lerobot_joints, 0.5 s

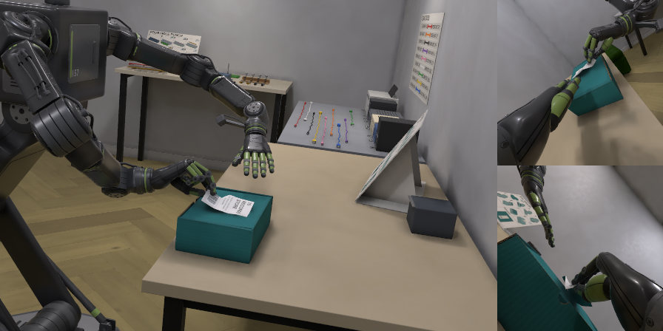R joints 61 39 -120 109 -57 -85 107, 490 -113 869, 89 1 -46, 43 33 84, 0, tips 15 43 124, 23 49 125, 6 50 125, -10 43 56, -22 42 51. L joints 70 41 -91 75 130 -40 -71, 539 106 843, 7 -27 -96, -23 93 -28, 30, tips 56 -104 74, 27 -143 97, 4 -154 102, -17 -145 98, -40 -123 85. Torso joints 419. Base. Camera 794 -1383 1293, -16 95 -26, 97 20 11
{"right_j1.pos": 61.3, "right_j2.pos": 38.8, "right_j3.pos": -120.3, "right_j4.pos": 109.4, "right_j5.pos": -57.4, "right_j6.pos": -84.7, "right_j7.pos": 107.1, "right_grip.pos": 0, "right_thumb_x.pos": 14.9, "right_thumb_y.pos": 42.5, "right_thumb_z.pos": 123.8, "right_index_x.pos": 23.4, "right_index_y.pos": 49.2, "right_index_z.pos": 125.4, "right_middle_x.pos": 6.0, "right_middle_y.pos": 49.8, "right_middle_z.pos": 125.0, "right_ring_x.pos": -10.3, "right_ring_y.pos": 42.9, "right_ring_z.pos": 55.8, "right_little_x.pos": -22.2, "right_little_y.pos": 42.1, "right_little_z.pos": 51.0, "left_j1.pos": 70.2, "left_j2.pos": 40.5, "left_j3.pos": -90.6, "left_j4.pos": 75.5, "left_j5.pos": 130.3, "left_j6.pos": -39.9, "left_j7.pos": -70.6, "left_grip.pos": 31, "left_thumb_x.pos": 55.9, "left_thumb_y.pos": -103.9, "left_thumb_z.pos": 74.4, "left_index_x.pos": 26.7, "left_index_y.pos": -143.2, "left_index_z.pos": 97.0, "left_middle_x.pos": 4.5, "left_middle_y.pos": -153.6, "left_middle_z.pos": 101.8, "left_ring_x.pos": -17.3, "left_ring_y.pos": -145.1, "left_ring_z.pos": 97.7, "left_little_x.pos": -40.2, "left_little_y.pos": -122.6, "left_little_z.pos": 85.0, "t1.pos": 419.1, "forward.pos": 0.0, "left.pos": 0.0, "turn_left.pos": 0.0}

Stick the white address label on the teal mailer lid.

{"right_j1.pos": 59.5, "right_j2.pos": 36.7, "right_j3.pos": -118.7, "right_j4.pos": 108.4, "right_j5.pos": -56.3, "right_j6.pos": -88.3, "right_j7.pos": 104.7, "right_grip.pos": 0, "right_thumb_x.pos": 20.7, "right_thumb_y.pos": 59.0, "right_thumb_z.pos": 116.7, "right_index_x.pos": 20.7, "right_index_y.pos": 39.4, "right_index_z.pos": 121.0, "right_middle_x.pos": 5.6, "right_middle_y.pos": 44.1, "right_middle_z.pos": 121.6, "right_ring_x.pos": -10.7, "right_ring_y.pos": 42.2, "right_ring_z.pos": 56.3, "right_little_x.pos": -21.8, "right_little_y.pos": 42.1, "right_little_z.pos": 51.1, "left_j1.pos": 71.1, "left_j2.pos": 33.3, "left_j3.pos": -93.1, "left_j4.pos": 73.0, "left_j5.pos": 129.5, "left_j6.pos": -37.0, "left_j7.pos": -68.2, "left_grip.pos": 30, "left_thumb_x.pos": 56.0, "left_thumb_y.pos": -104.1, "left_thumb_z.pos": 74.5, "left_index_x.pos": 26.7, "left_index_y.pos": -143.2, "left_index_z.pos": 96.9, "left_middle_x.pos": 4.3, "left_middle_y.pos": -152.9, "left_middle_z.pos": 101.5, "left_ring_x.pos": -17.2, "left_ring_y.pos": -145.2, "left_ring_z.pos": 97.5, "left_little_x.pos": -40.2, "left_little_y.pos": -122.7, "left_little_z.pos": 84.9, "t1.pos": 419.8, "forward.pos": 0.1, "left.pos": 0.0, "turn_left.pos": 0.0}
